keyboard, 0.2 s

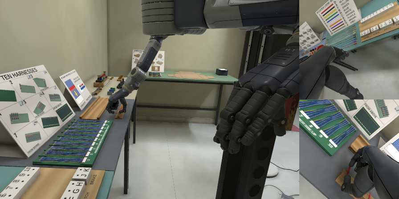R -158 391 1021, 0 100 0, -98 0 -22, 12, tips 17 27 107, 18 64 108, 6 43 73, -10 40 65, -21 39 58. L 169 136 296, 0 100 0, 94 0 33, 96, tips 15 12 123, 21 -106 124, 4 -106 125, -13 -107 122, -28 -104 102. Base. Camera 411, 1 28 96, 100 -4 0

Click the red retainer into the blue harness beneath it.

R> a6 s36 q8 x1
